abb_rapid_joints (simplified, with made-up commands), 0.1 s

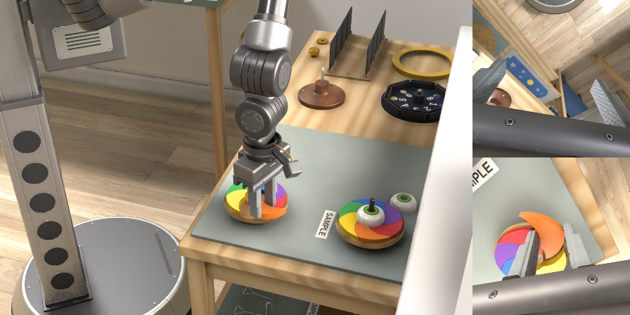R joints 113 23 123 119 44 0 13, 292 -569 81, 0 0 -100, -86 -51 -1, 33. L joints 122 7 -88 135 -70 26 -137, 312 48 288, 0 0 -100, 0 100 0, 110. Torso joints 694. Base. Camera -48 -1486 879, 25 78 -57, 95 -32 -3
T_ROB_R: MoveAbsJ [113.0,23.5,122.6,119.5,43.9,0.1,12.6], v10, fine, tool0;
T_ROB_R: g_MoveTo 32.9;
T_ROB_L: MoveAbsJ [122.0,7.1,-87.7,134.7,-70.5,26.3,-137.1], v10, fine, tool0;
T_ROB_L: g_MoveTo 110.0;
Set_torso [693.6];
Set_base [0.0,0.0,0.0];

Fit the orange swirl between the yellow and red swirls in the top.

T_ROB_R: MoveAbsJ [113.4,22.4,124.7,125.5,42.0,-4.2,22.5], v300, fine, tool0;
T_ROB_R: g_MoveTo 25.0;
T_ROB_L: MoveAbsJ [122.1,7.0,-87.7,134.4,-70.5,26.5,-137.2], v20, fine, tool0;
Set_torso [692.5];
Set_base [-0.1,0.0,0.0];
